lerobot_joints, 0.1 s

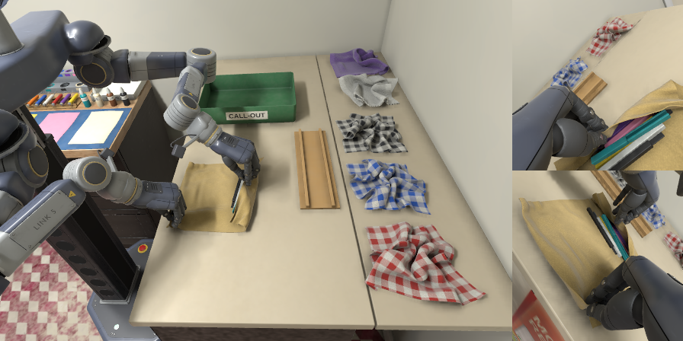R joints 76 84 -95 143 56 -65 47, 332 -161 31, 0 0 -100, 91 42 0, 0, tips 15 41 125, 22 52 126, 5 49 125, -13 47 122, -28 49 109. L joints 13 79 -87 99 33 -78 72, 516 -59 46, 20 -5 -98, -94 27 -21, 0, tips 13 -44 125, 22 -51 126, 2 -50 125, -13 -47 122, -28 -49 109. Torso joints 560. Base. Camera 602 -637 641, -7 71 -70, 100 4 -7
{"right_j1.pos": 76.2, "right_j2.pos": 83.6, "right_j3.pos": -94.5, "right_j4.pos": 142.6, "right_j5.pos": 56.3, "right_j6.pos": -65.3, "right_j7.pos": 47.1, "right_grip.pos": 0, "right_thumb_x.pos": 15.1, "right_thumb_y.pos": 41.1, "right_thumb_z.pos": 124.8, "right_index_x.pos": 21.9, "right_index_y.pos": 51.8, "right_index_z.pos": 126.1, "right_middle_x.pos": 4.9, "right_middle_y.pos": 49.1, "right_middle_z.pos": 124.5, "right_ring_x.pos": -12.7, "right_ring_y.pos": 46.9, "right_ring_z.pos": 122.0, "right_little_x.pos": -27.7, "right_little_y.pos": 48.6, "right_little_z.pos": 109.2, "left_j1.pos": 13.2, "left_j2.pos": 79.4, "left_j3.pos": -87.1, "left_j4.pos": 98.9, "left_j5.pos": 33.4, "left_j6.pos": -77.7, "left_j7.pos": 72.4, "left_grip.pos": 0, "left_thumb_x.pos": 13.4, "left_thumb_y.pos": -43.8, "left_thumb_z.pos": 124.6, "left_index_x.pos": 22.1, "left_index_y.pos": -51.2, "left_index_z.pos": 126.0, "left_middle_x.pos": 1.5, "left_middle_y.pos": -49.9, "left_middle_z.pos": 125.4, "left_ring_x.pos": -12.7, "left_ring_y.pos": -46.8, "left_ring_z.pos": 121.7, "left_little_x.pos": -28.0, "left_little_y.pos": -48.8, "left_little_z.pos": 109.5, "t1.pos": 560.0, "forward.pos": 0.0, "left.pos": 0.0, "turn_left.pos": 0.0}

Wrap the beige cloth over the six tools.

{"right_j1.pos": 76.2, "right_j2.pos": 83.5, "right_j3.pos": -94.6, "right_j4.pos": 142.6, "right_j5.pos": 56.3, "right_j6.pos": -65.2, "right_j7.pos": 47.1, "right_grip.pos": 0, "right_thumb_x.pos": 20.7, "right_thumb_y.pos": 80.4, "right_thumb_z.pos": 101.4, "right_index_x.pos": 18.6, "right_index_y.pos": 27.4, "right_index_z.pos": 113.6, "right_middle_x.pos": 4.9, "right_middle_y.pos": 40.5, "right_middle_z.pos": 120.1, "right_ring_x.pos": -12.7, "right_ring_y.pos": 46.9, "right_ring_z.pos": 122.0, "right_little_x.pos": -27.4, "right_little_y.pos": 49.0, "right_little_z.pos": 109.7, "left_j1.pos": 13.8, "left_j2.pos": 79.0, "left_j3.pos": -88.3, "left_j4.pos": 101.2, "left_j5.pos": 30.8, "left_j6.pos": -78.5, "left_j7.pos": 75.0, "left_grip.pos": 1, "left_thumb_x.pos": 20.4, "left_thumb_y.pos": -82.8, "left_thumb_z.pos": 102.5, "left_index_x.pos": 18.6, "left_index_y.pos": -26.4, "left_index_z.pos": 114.0, "left_middle_x.pos": 4.9, "left_middle_y.pos": -38.9, "left_middle_z.pos": 119.0, "left_ring_x.pos": -12.6, "left_ring_y.pos": -47.2, "left_ring_z.pos": 122.1, "left_little_x.pos": -27.9, "left_little_y.pos": -48.8, "left_little_z.pos": 109.5, "t1.pos": 560.1, "forward.pos": -0.2, "left.pos": -0.2, "turn_left.pos": 0.0}
